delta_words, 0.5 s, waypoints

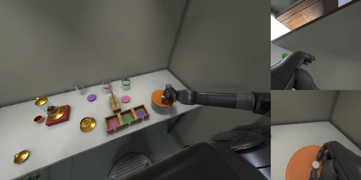R 201 516 413, -43 89 16, 34 0 94, 19, tips 17 23 107, 17 70 108, 7 44 65, -10 42 57, -22 41 52. L -584 166 -57, -11 -18 98, 97 -24 6, 96, tips 15 12 123, 21 -106 124, 4 -106 125, -13 -107 122, -28 -104 102. Base. Head -20 46. Camera 613, 0 73 68, 100 -1 0

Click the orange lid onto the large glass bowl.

R up 93 near 25 tipaway 2 tipleft 6 open 13t498491501i498510501m500500509r500498507l500499506 L near 1 tipaway 0 B500500500
